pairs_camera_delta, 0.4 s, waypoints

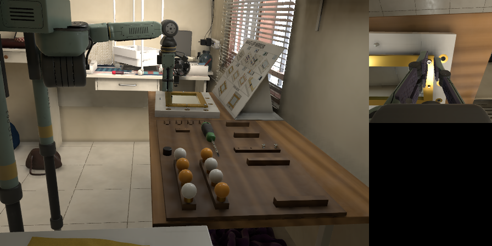R -75 -157 1368, -4 94 33, -8 -34 94, 12. Base. Camera 366, 5 -94 -33

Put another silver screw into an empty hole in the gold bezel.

position x=-1 y=+2 z=-1 rotation rx=+2.4 ry=-51.4 rz=-18.1 grip=+1 | base forward=+0 left=+0 turn_left=+0.0
